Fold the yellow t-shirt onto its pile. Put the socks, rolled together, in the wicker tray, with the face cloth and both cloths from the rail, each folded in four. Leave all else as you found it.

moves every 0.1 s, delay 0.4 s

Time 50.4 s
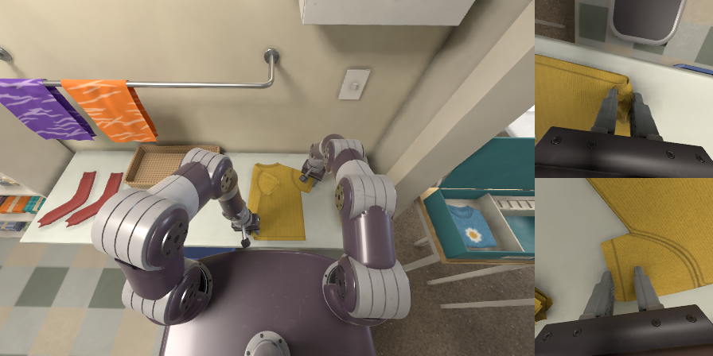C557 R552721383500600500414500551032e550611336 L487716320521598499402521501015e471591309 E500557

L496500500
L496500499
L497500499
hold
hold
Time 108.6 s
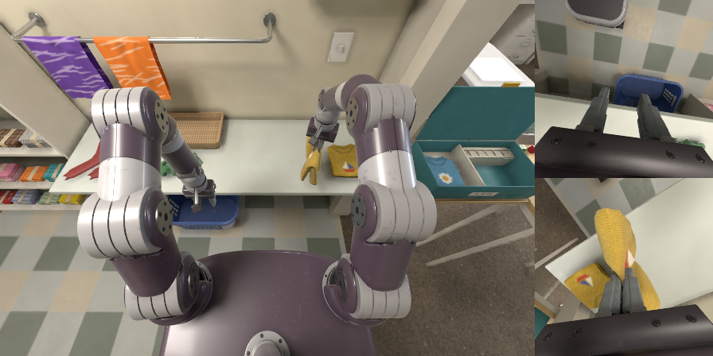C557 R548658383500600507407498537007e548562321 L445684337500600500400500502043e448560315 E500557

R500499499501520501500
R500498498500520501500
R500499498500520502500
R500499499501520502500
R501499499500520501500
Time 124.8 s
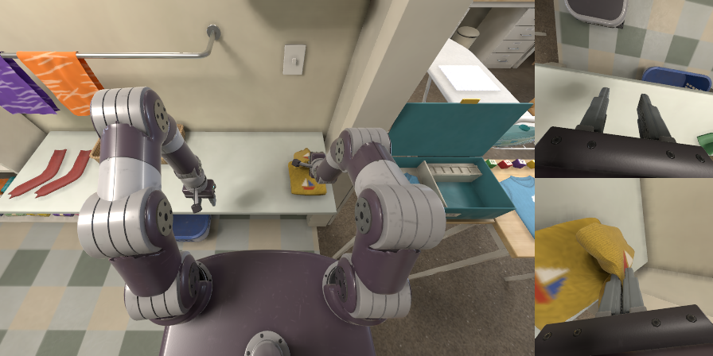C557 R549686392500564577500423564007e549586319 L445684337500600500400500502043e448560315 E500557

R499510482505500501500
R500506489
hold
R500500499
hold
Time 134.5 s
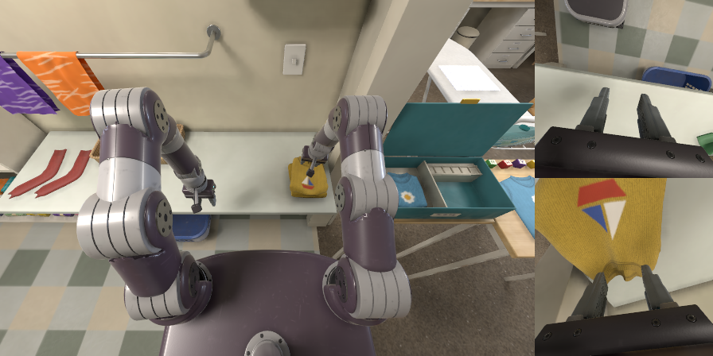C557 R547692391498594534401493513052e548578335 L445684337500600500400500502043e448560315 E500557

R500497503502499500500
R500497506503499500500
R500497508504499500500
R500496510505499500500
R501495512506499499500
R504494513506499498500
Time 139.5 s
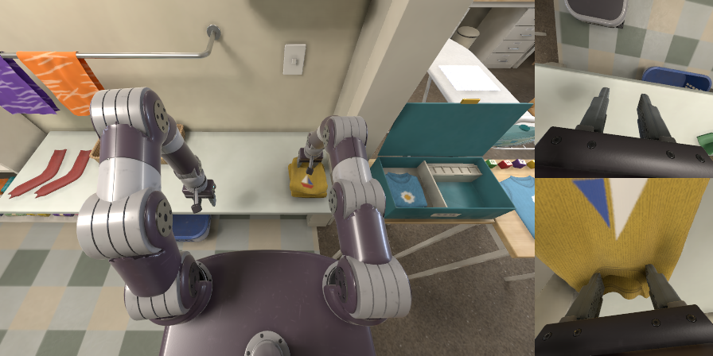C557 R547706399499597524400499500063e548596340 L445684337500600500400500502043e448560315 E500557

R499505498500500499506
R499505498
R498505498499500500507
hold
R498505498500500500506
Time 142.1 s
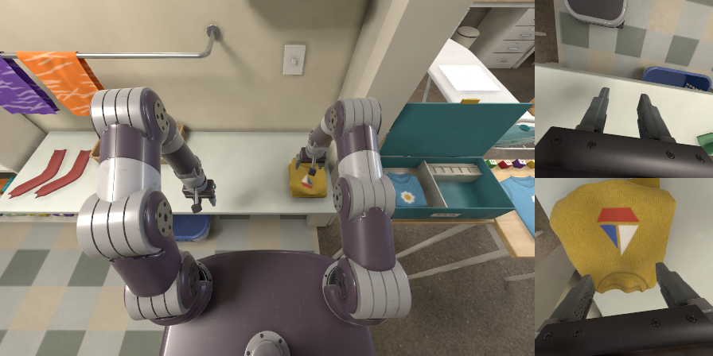C557 R546693386500598520400500500090e547580335 L445684337500600500400500502043e448560315 E500557

hold
hold
hold
R494499501501507500497
R488499504501514500491
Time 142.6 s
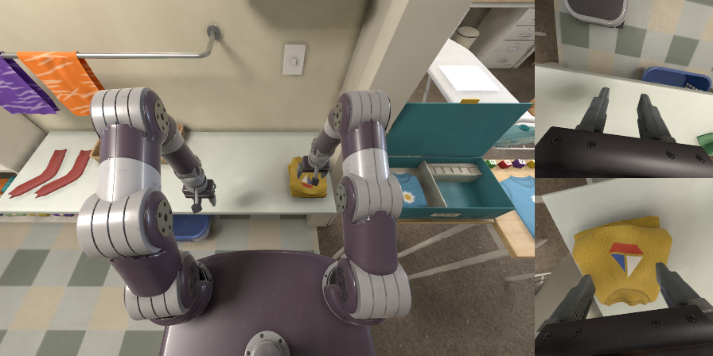C557 R547692375500598517400500500090e547573332 L445684337500600500400500502043e448560315 E500557

R485499505501516500500
R485500505502516499495
R485500504502517499500
R485500504501517500495
R486499504501516500500
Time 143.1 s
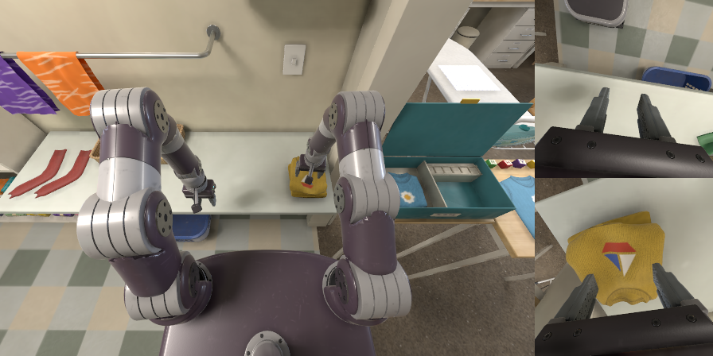C557 R543692377502598518401500513081e545574333 L445684337500600500400500502043e448560315 E500557

R486499504502516500494
R486499504502517500500
R486500504502517500495
R486500504501516500500
R486500504502516500500
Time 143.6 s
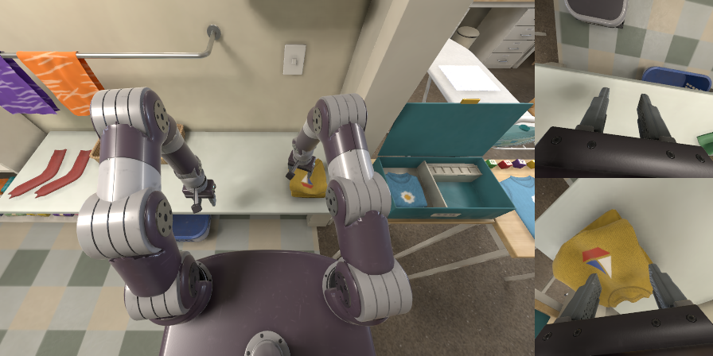C557 R535692379508598518409500541065e537576333 L445684337500600500400500502043e448560315 E500557

R487500504504516498500
R487501504505516496500
R487502505506516496500
R487503505506517496500
R487504505506516495500
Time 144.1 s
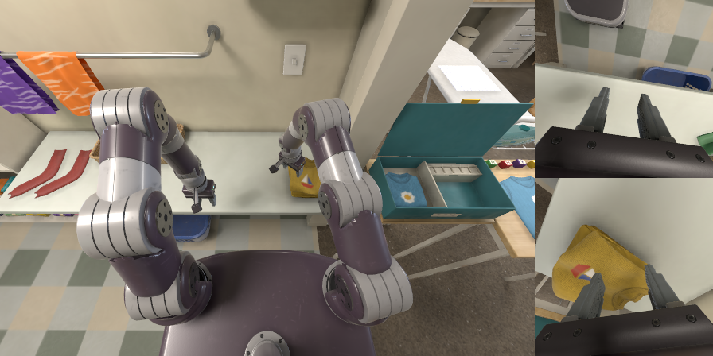C557 R528693382514597518426499567060e530579333 L445684337500600500400500502043e448560315 E500557

R488505505506516495500
R488506504506516496500
R488507504506516496500
R488509504506516496500
R488509504506516495500
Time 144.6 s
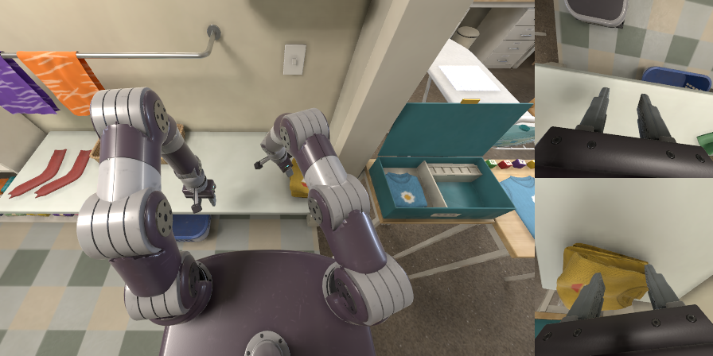C557 R521695385528594520449497586060e521585332 L445684337500600500400500502043e448560315 E500557

R488509504506516495500
R489509503506515496500
R494506500504510498500
hold
R501499499
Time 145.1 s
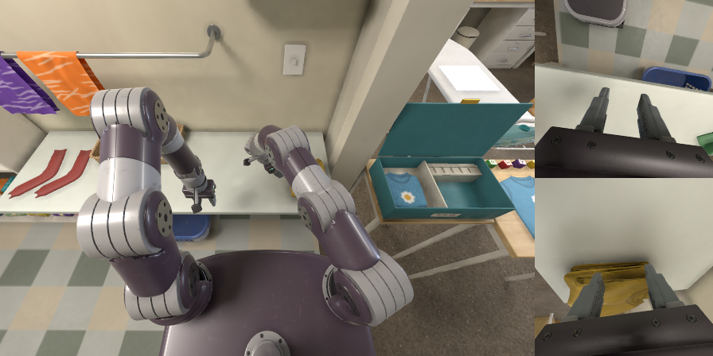C557 R514700387542589518477491597060e513598332 L445684337500600500400500502043e448560315 E500557

hold
hold
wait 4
R510494496499500503497
R519489493498501507493
R523487492498501509500
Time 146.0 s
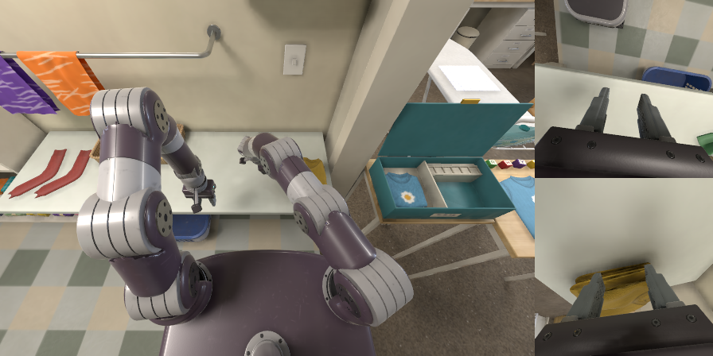C557 R512702388546587517488487598060e510607331 L445684337500600500400500502043e448560315 E500557

R524489492498501509497
R524490493498501508500
R524493493497501508496
R523495493497501508500
R524497493497501509500
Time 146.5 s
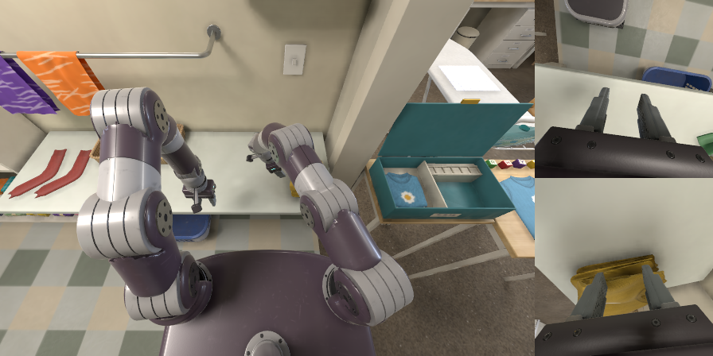C557 R519698386538591515490488599050e515597332 L445684337500600500400500502043e448560315 E500557

R526500493496502511500
R527502493496502512496
R524503494495501513500
R519504495495501512500
R512507497497501508500
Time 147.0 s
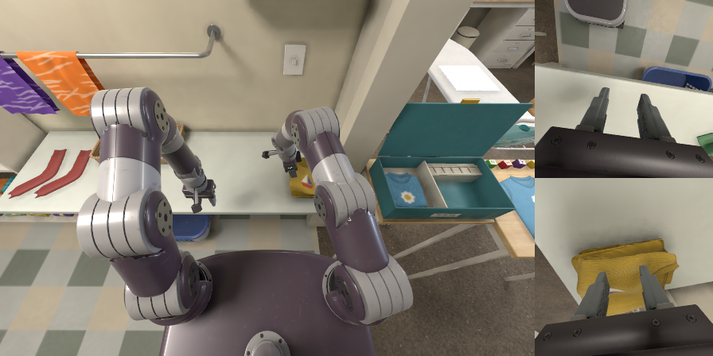C557 R531695383523597510493491599046e527586334 L445684337500600500400500502043e448560315 E500557

R505510498
R502514498
R501516498
R501516498
R500513499
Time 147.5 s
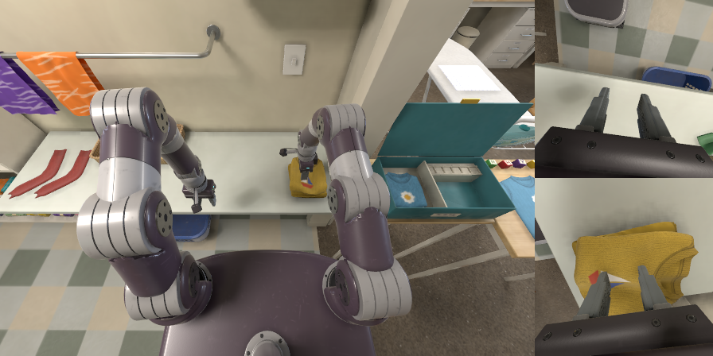C557 R541699381505600503496497600042e541585337 L445684337500600500400500502043e448560315 E500557

R500510499
R499508499
R499507498
R499507498
R499507498
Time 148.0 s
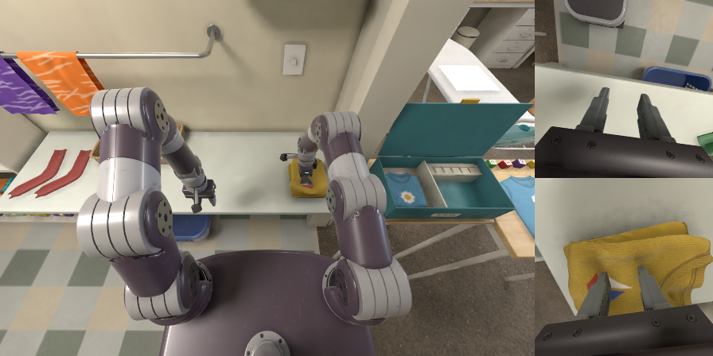C557 R541706381505600503496497600042e542591338 L445684337500600500400500502043e448560315 E500557

hold
hold
hold
R499507498
hold
hold
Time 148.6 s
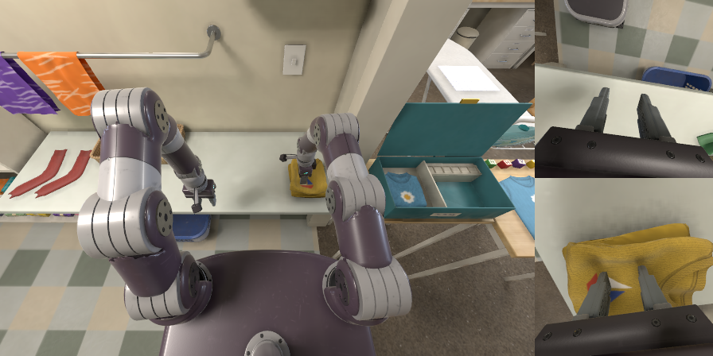C557 R541707382505600503496497600042e541593339 L445684338500600500400500502043e448561316 E500557

R499497498
R499486498
R499480498
R500476497
R500478497
R499482498500499500500
R498486497500492500500
R498488497500486500500
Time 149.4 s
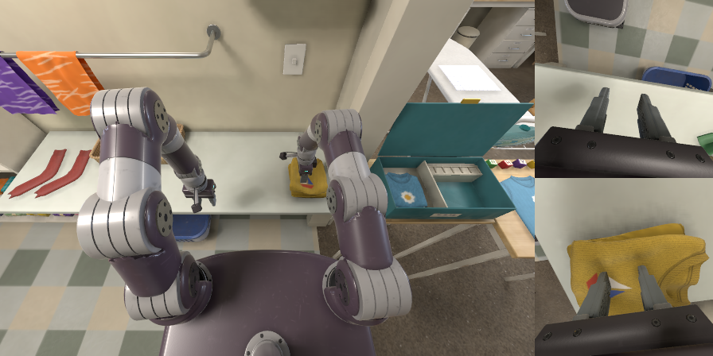C557 R540702380505600503496497600042e541588337 L445684337500600500400500502043e448560315 E500557

R498489494500483500500
R497489493500482500500
R496490491500482500500
R495490489500482499500
R494490487500482499500
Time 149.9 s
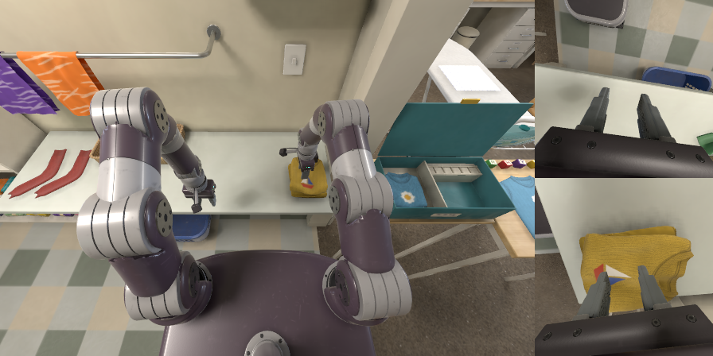C557 R540694380505600504486496599042e541580335 L445684337500600500400500502043e448560315 E500557

R493491486500483500500
R492492484500483500500
R492492483500482500500
R492493481499482500500
R491494480499483500500
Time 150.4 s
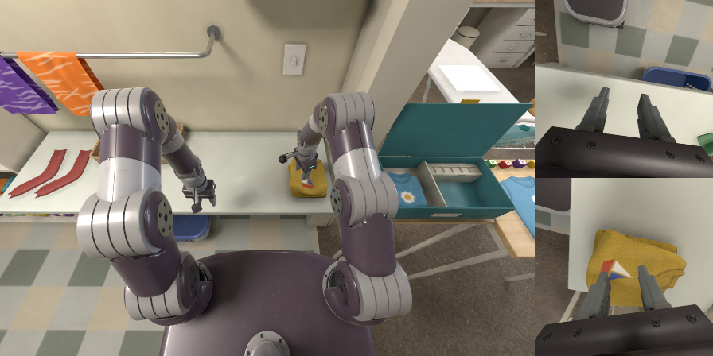C557 R537688375504600507454496589042e540573331 L445684337500600500400500502043e448560315 E500557

R490494479500483500500
R489495477500482500503
R489496476500482500500
R489496475500483500500
R488497474500483500500
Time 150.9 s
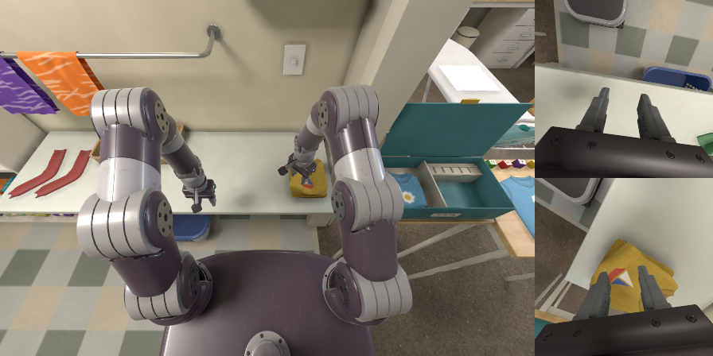C557 R533685366502600508428496569042e537567327 L445684337500600500400500502043e448560315 E500557

R488499474500484500500
R492499483500489500500
hold
R500500499499500500500
R501500500
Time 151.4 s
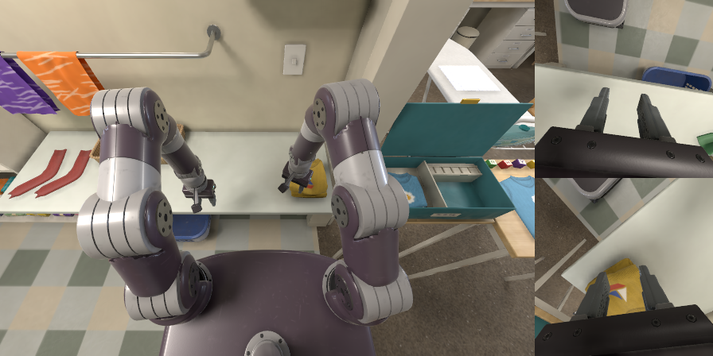C557 R527683354500600509410496543045e533561321 L445684337500600500400500502043e448560315 E500557

hold
hold
B500502500
B501506500
B502512500
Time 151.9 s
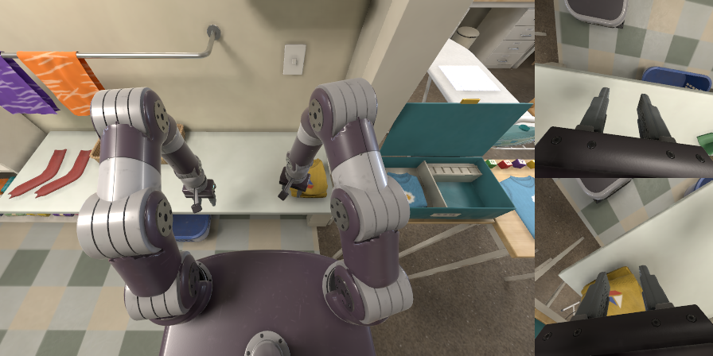C557 R524683350500600509406497534045e532560320 L445684337500600500400500502043e448560315 E500557

B502517500
B502521500
B503526500
B504531500
B504535500
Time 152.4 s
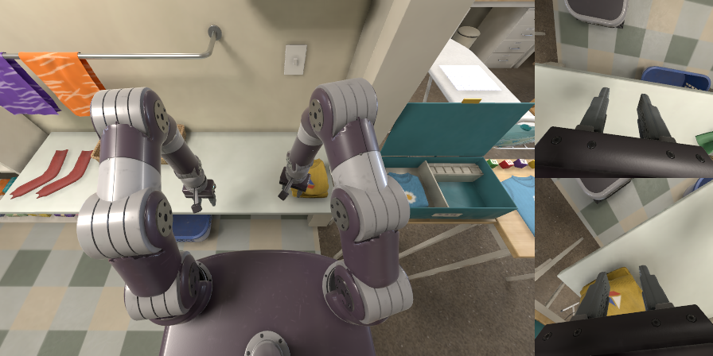C557 R524683350499600509406496534045e531560320 L444684338500600500400500502043e447560316 E500557

B505539500
B505543501
B506547501
B506551500
B507554500
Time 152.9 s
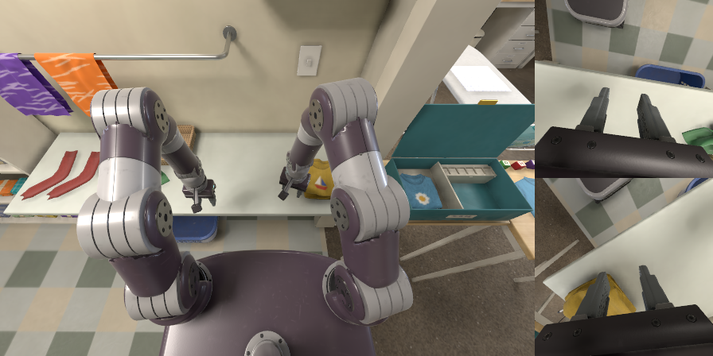C557 R524683350499600508406497534045e531560320 L445684337500600500400500502043e447560315 E500557

B507558500
B507561500
B507564500
B508567501
B509569501
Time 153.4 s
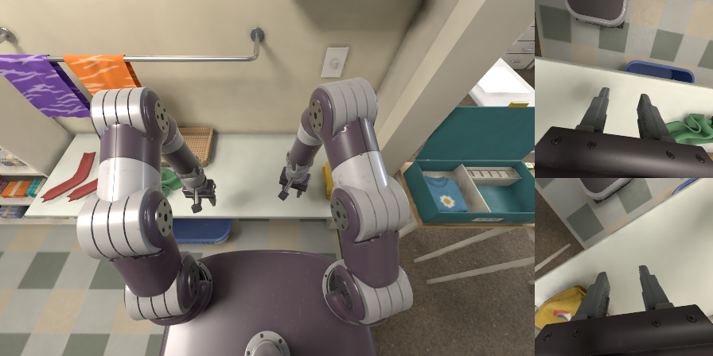C557 R524683350499600508406497534045e531560320 L445684337500600500400500502043e447560315 E500557

B509570500
B509572500
B508574501
R500499498 B509576501
B509576500
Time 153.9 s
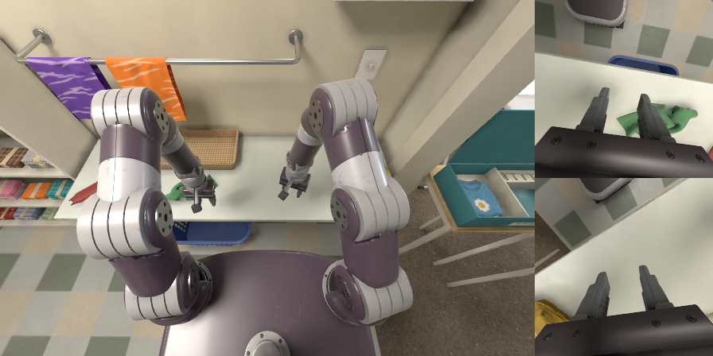C557 R524683350500600509406497534045e532560320 L445684338500600500400500502043e448560315 E500557

B509576500
B509576501
B509577501
B509576500
B509575500
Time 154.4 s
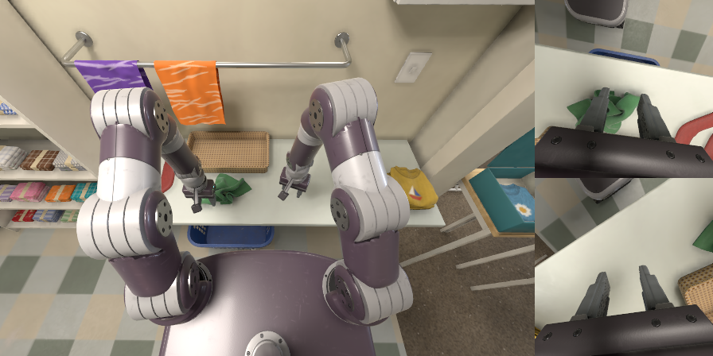C557 R525683350500600509406497534045e532560320 L445684337500600500400500502043e448560315 E500557

B509574500
B509573501
B509572501
B509570500
B508567500
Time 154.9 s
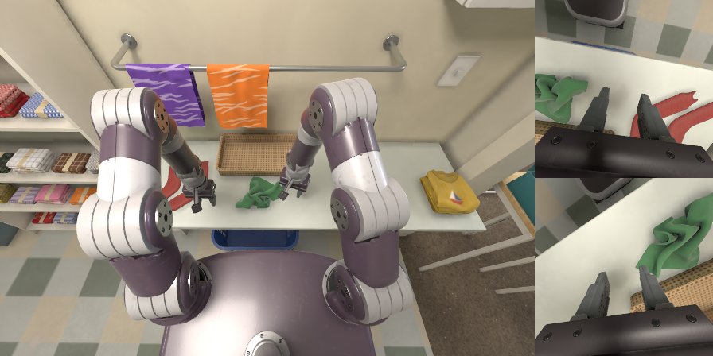C557 R525683350500600508406497534045e532560320 L445684337500600500400500502043e448560315 E500557

B508564500
B507561500
B507559501
B506556501
B506552500
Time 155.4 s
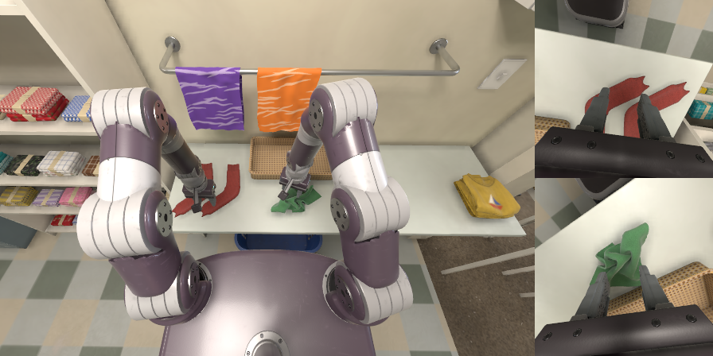C557 R525683350500600508406497534045e532560320 L445684337500600500400500502043e448560315 E500557

B506548500
B506544500
B505540500
B504536500
B504532500
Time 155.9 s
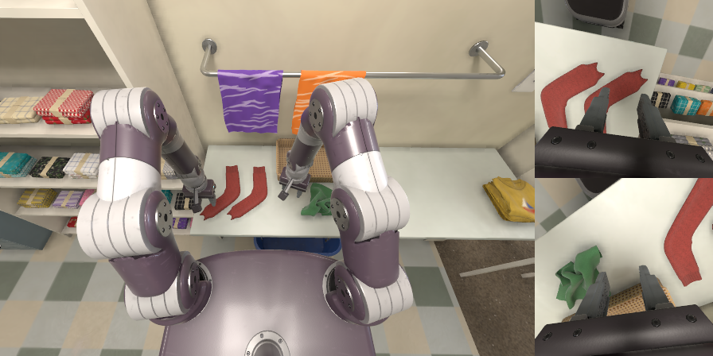C557 R525683350500600508406497534045e532560320 L445684337500600500400500502043e449560315 E500557

B503527500
B503522501
B502518501
B502513500
B501508500
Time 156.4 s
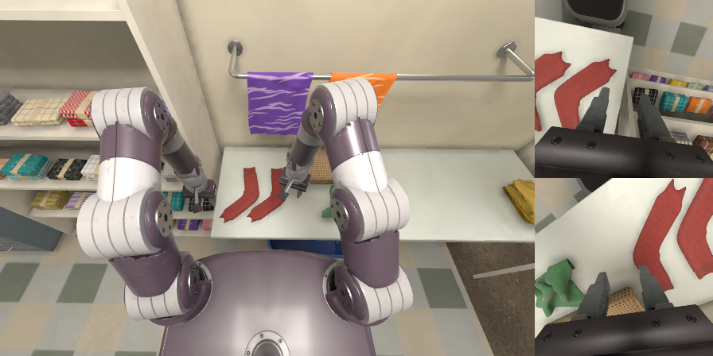C557 R525683350500600508406497534045e532560320 L445684337500600500400500502043e448560315 E500557

hold
hold
hold
R501502506500492500500 L508501499500508500500
R500504514499485499500 L514503499500515500500
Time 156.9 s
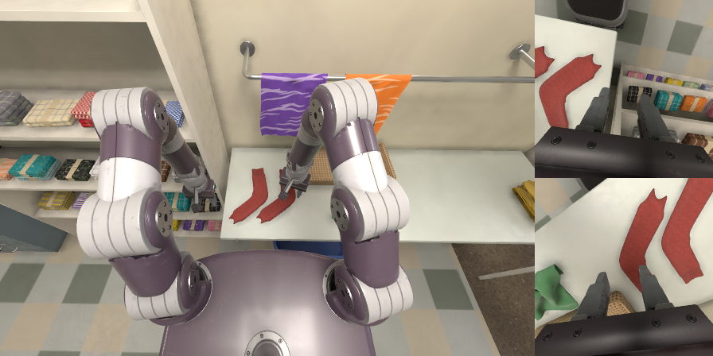C557 R525683350500600508406497534045e533560320 L445684337500600500400500502043e449560315 E500557

R501505517499482499500 L517505500500518500500
R502505516499481500500 L517505500500519500500
R502506515499481500500 L517504499500519500500
R501505515500481499500 L517504498500519500500
R501505515500481499500 L516505499500519500500
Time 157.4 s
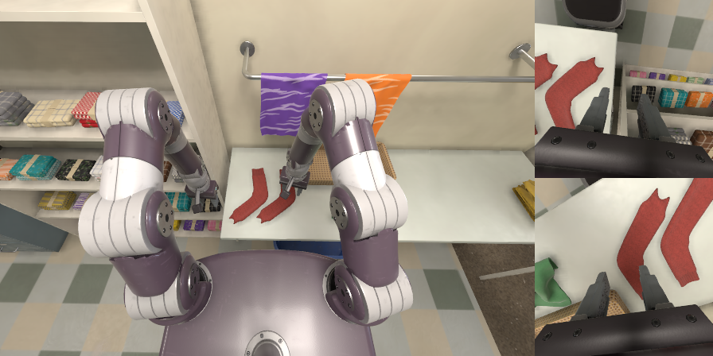C557 R525684353499600508403498524045e532562322 L448685338500600500401500512043e450561316 E500557

R501506514499482499500 L516505499501519500500
R501506513499482499500 L516505499501518500500
R501506513500482499497 L516506499500518500500
R501506512500481500500 L516506499500519500500
R501506512500481500500 L516506499500519500500
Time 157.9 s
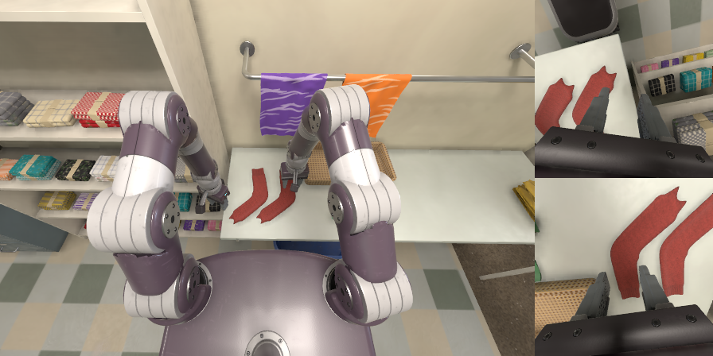C557 R525687361498600505401499488045e533568327 L456688338500600499411500546043e456564318 E500557

R500507511500482499500 L516506499500518500500
R500507510499482499500 L516506500500518500500
R500507510499481499500 L515506500500518499500
R501507509500481499500 L515506499500519499500
R501507508500482499500 L515506499501519500500
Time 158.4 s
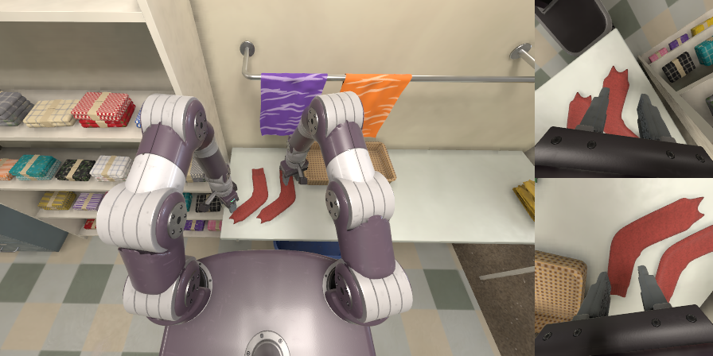C557 R525691369498600503410500455042e534574330 L465691337499600500432500573043e463566319 E500557

R501506507499482499500 L515506499501518500500
R501507507499482499500 L515507499500518500500
R500507506500482500500 L514507500500519500500
R500507506500485500500 L514507500500518500500
R500508505500488500500 L514507500500517500500
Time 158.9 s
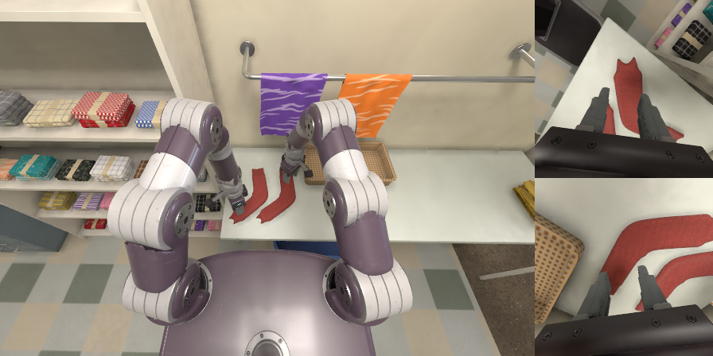C557 R525695374499600501431500428042e534581333 L473695338500600500461500592043e469570320 E500557

R500508505501490500500 L514508499500517500500
R500508505501491500500 L514508500500518500500
R500508504500491500500 L514508500500518500500
R500508504500490500500 L514508500501517499500
R499508504500490500500 L513508499501517499500
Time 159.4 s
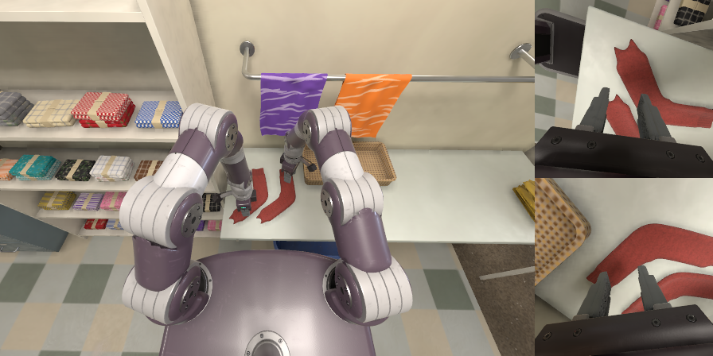C557 R526700378500600499455499411042e534587336 L480699338499600500493500600043e475574321 E500557

R499508504501490500500 L513508500500517500497
R499509504501490500500 L513509500500517500500
R500509503500490500500 L513509500500517500500
R499509503500490500500 L513510500500518500500
R499509503501490500500 L513510500501518500500
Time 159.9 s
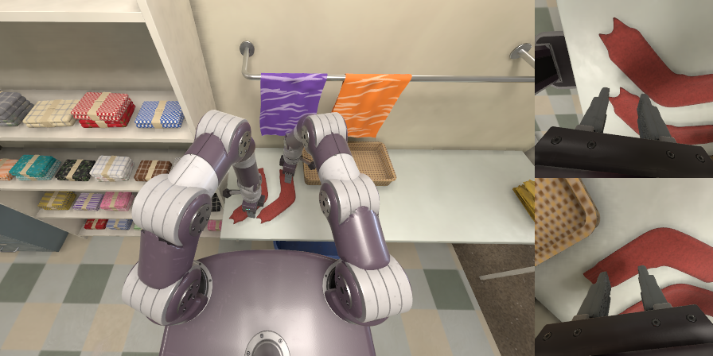C557 R525704381500600499472499404042e534593337 L487704338500600500526500597043e481579322 E500557

R499510502500490500500 L512509500501517499500
R499509501500490500500 L512509500500517499500
R499510500500491500500 L512510500500517500500
R499509500501491500500 L511510500500516500500
R499505499 L507506499500510500500
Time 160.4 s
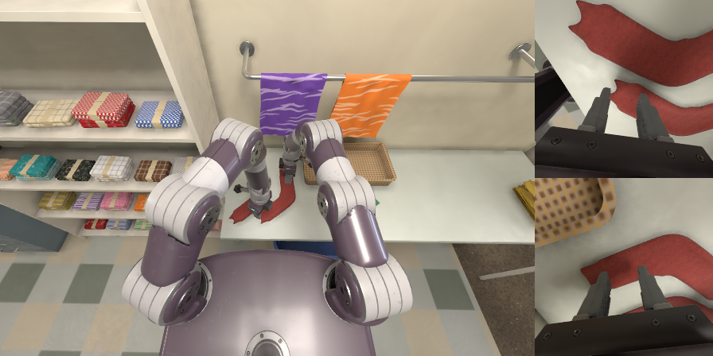C557 R525710383500600500490500400042e533599338 L494710339499600500556501583040e487585322 E500557

R499501499500498500500
R500499499
hold
hold
hold
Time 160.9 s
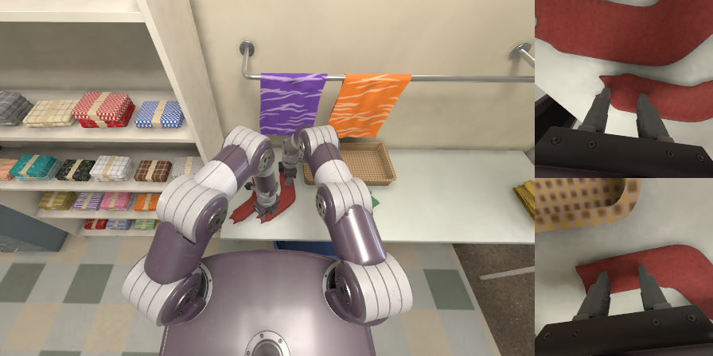C557 R525715383500600500506500400042e533604339 L500715339499600499576501565040e491590322 E500557

R499499499 L499499500
R498499499 L498499499
hold
hold
hold
R499502500 L497503500
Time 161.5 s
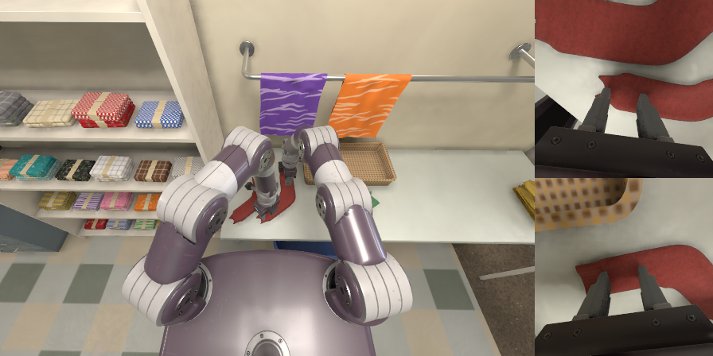C557 R524715383500600500506500400042e533604339 L500715340500600500576501564040e491590323 E500557

R498506500 L495506500
R498507501 L495507500
R499505501 L497506500
R499504499 L498504499
R500503499 L499503499
R500502499 L500502499
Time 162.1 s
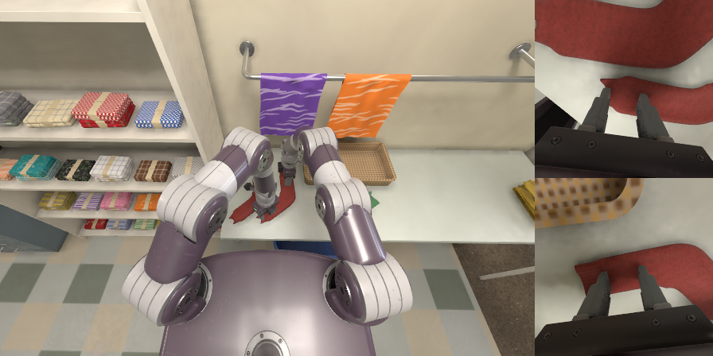C557 R524716384500600499506499400042e532606339 L498716340500600500576501564040e490591323 E500557

R500501499 L500502499
hold
hold
R500501499 L500501499
R500502499500500500497 L500502500500500500497
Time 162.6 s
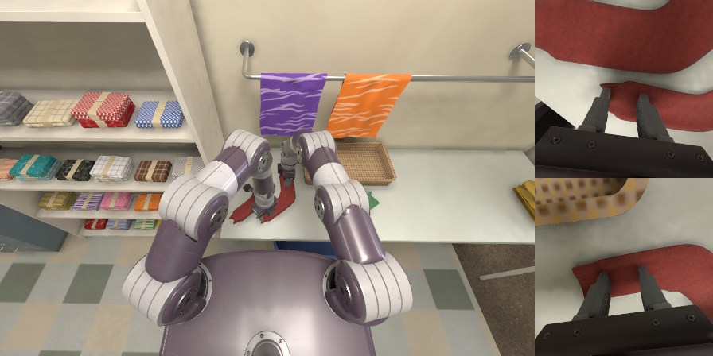C557 R524719384500600500506500400042e532609339 L498719340500600500576501564040e490594324 E500557

R500501498 L501501500
R500501496500500500497 L502501501500500500497
R500501494 L502502502
R500501493500500500497 L503501502500500500497
R500501494 L503501502
R500501494500500500497 L503501502500500500497
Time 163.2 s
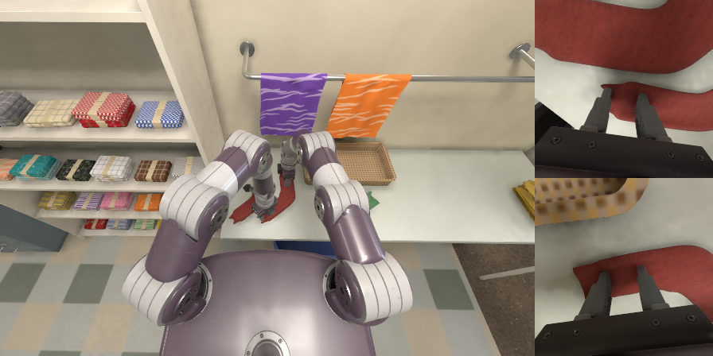C557 R524719385500600500506500400039e532609340 L498719340500600500576500565037e490594325 E500557

R500501494 L503501502
R500501494499500500497 L503501502500500500497
R501501494 L503501502
R501501494500500500497 L503501502500500500497
R500501495 L503501501
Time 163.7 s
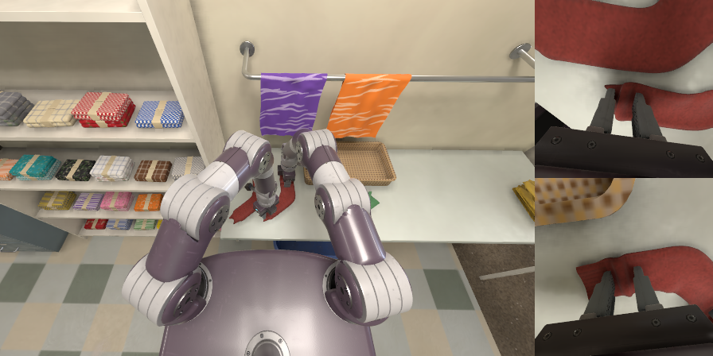C557 R524719382500600501506501400030e532607339 L500719342500600500576500565028e490595325 E500557

R500501495499500500497 L502501500500501500497
hold
R500501498500500500497 L500501499500500500497
hold
R500501499500499500497 L500501499500500500497
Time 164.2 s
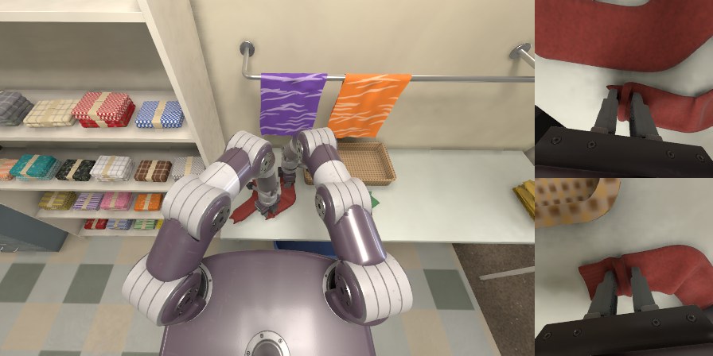C557 R524719380500600501506501400024e532605339 L501719343500600500576500565022e491595325 E500557

hold
R500501499500500500497 L500501499500500500497
R500500499 L499500498
R499493500502500500497 L499494497500500501497
R499486502504500500500 L498486497
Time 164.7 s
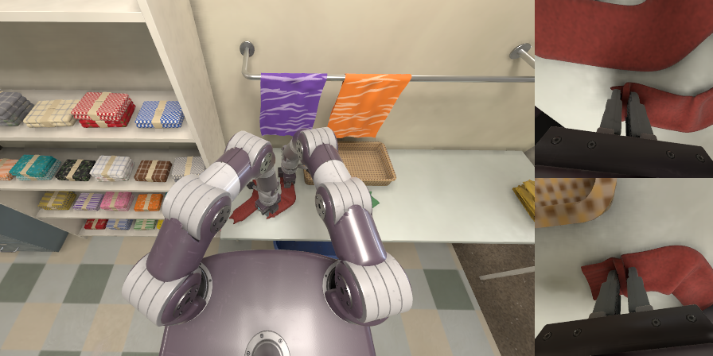C557 R524719380500600500506500400016e532605339 L501719343500600500577500564013e491595325 E500557

R498482503505500500497 L497482498500500500497
R497482503506500500500 L496483497
R496486503506500500497 L495487497
R495490503505500500500 L493491498
R492495503503499500500 L490495499500499500500
